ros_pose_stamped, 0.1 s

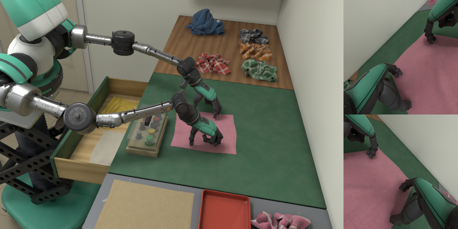R 768 -123 861, 0 0 -100, 97 24 0, 76, tips 15 1 125, 23 92 126, 7 92 126, -10 40 66, -21 39 59. L 763 70 861, 0 0 -100, -99 17 0, 75, tips 15 -2 124, 24 -91 125, 6 -91 126, -10 -40 66, -21 -39 60. Base. Camera 734 -998 1643, -8 79 -60, 99 14 5
right_pose: {position: {x: 0.7682, y: -0.1226, z: 0.8612}, orientation: {x: -0.615, y: -0.788, z: -0.001, w: 0.001}}
right_gripper: {position: 0.0757}
right_thumb: {thumb_x: 0.0152, thumb_y: 0.0013, thumb_z: 0.1247}
right_index: {index_x: 0.0234, index_y: 0.0918, index_z: 0.1256}
right_middle: {middle_x: 0.0065, middle_y: 0.0920, middle_z: 0.1256}
right_ring: {ring_x: -0.0097, ring_y: 0.0400, ring_z: 0.0659}
right_little: {little_x: -0.0214, little_y: 0.0388, little_z: 0.0592}
left_pose: {position: {x: 0.7631, y: 0.0700, z: 0.8614}, orientation: {x: -0.646, y: 0.764, z: 0.001, w: 0.001}}
left_gripper: {position: 0.0746}
left_thumb: {thumb_x: 0.0149, thumb_y: -0.0017, thumb_z: 0.1243}
left_index: {index_x: 0.0238, index_y: -0.0914, index_z: 0.1253}
left_middle: {middle_x: 0.0063, middle_y: -0.0913, middle_z: 0.1256}
left_ring: {ring_x: -0.0102, ring_y: -0.0398, ring_z: 0.0664}
left_little: {little_x: -0.0210, little_y: -0.0388, little_z: 0.0597}
base: {forward: 0.0000, left: 0.0000, turn_left: 0.000}

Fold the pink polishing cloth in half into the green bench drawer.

right_pose: {position: {x: 0.7676, y: -0.1225, z: 0.8566}, orientation: {x: -0.615, y: -0.788, z: -0.001, w: 0.001}}
right_thumb: {thumb_x: 0.0153, thumb_y: 0.0013, thumb_z: 0.1247}
right_index: {index_x: 0.0233, index_y: 0.0920, index_z: 0.1256}
right_middle: {middle_x: 0.0065, middle_y: 0.0922, middle_z: 0.1256}
right_ring: {ring_x: -0.0097, ring_y: 0.0399, ring_z: 0.0659}
right_little: {little_x: -0.0209, little_y: 0.0389, little_z: 0.0589}
left_pose: {position: {x: 0.7635, y: 0.0700, z: 0.8568}, orientation: {x: -0.645, y: 0.764, z: 0.001, w: 0.001}}
left_gripper: {position: 0.0747}
left_thumb: {thumb_x: 0.0150, thumb_y: -0.0026, thumb_z: 0.1243}
left_index: {index_x: 0.0237, index_y: -0.0916, index_z: 0.1253}
left_middle: {middle_x: 0.0063, middle_y: -0.0915, middle_z: 0.1256}
left_ring: {ring_x: -0.0104, ring_y: -0.0401, ring_z: 0.0655}
left_little: {little_x: -0.0207, little_y: -0.0387, little_z: 0.0598}
base: {forward: -0.0002, left: -0.0001, turn_left: 0.000}
